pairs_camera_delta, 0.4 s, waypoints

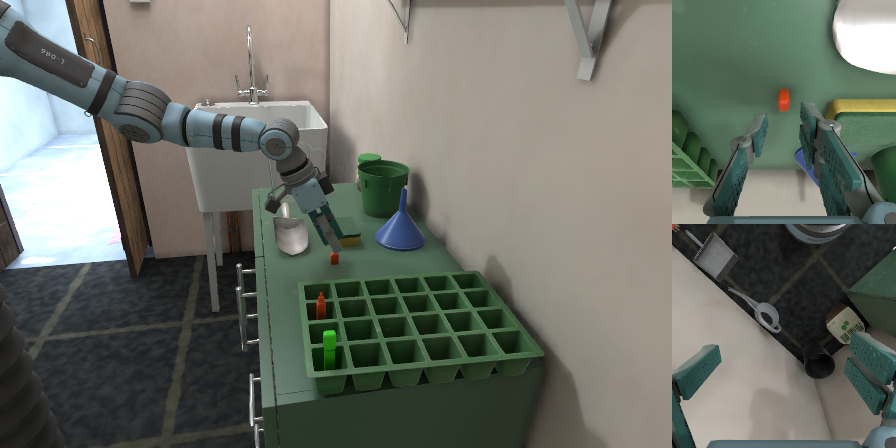R -362 192 100, -1 90 44, 56 -36 75, 120. L -6 30 871, 40 78 47, -19 -43 88, 34. Camera 472, 1 -90 -44

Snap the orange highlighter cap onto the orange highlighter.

R: position x=+0 y=+0 z=+0 | L: position x=-1 y=+27 z=+12 rotation rx=+0.2 ry=+0.0 rz=-0.2
